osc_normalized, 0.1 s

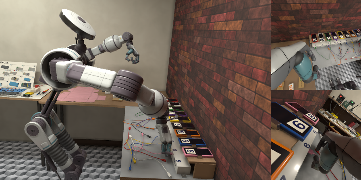R 674 -321 27, 1 -1 -100, 1 -100 1, 11, tips 24 37 133, 26 81 135, 9 54 92. L 454 484 419, -34 -48 -81, -91 -6 42, 9, tips 24 -37 133, 26 -80 135, 9 -54 93. Base. Camera 434 -1366 707, 4 96 -28, 100 -3 6

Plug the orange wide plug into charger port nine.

[-0.051, -0.003, 0.054, 0.000, 0.000, 0.000, 0.85, 0.000, 0.000, 0.000, 0.000, 0.000, 0.000, 0.000, 0.000, 0.000, 0.000, 0.000, 0.000, 0.000, 0.000, 0.000, 0.85, 0.000, 0.000, 0.000, 0.000, 0.000, 0.000, 0.000, 0.000, 0.000, -0.003, 0.000, -0.001]
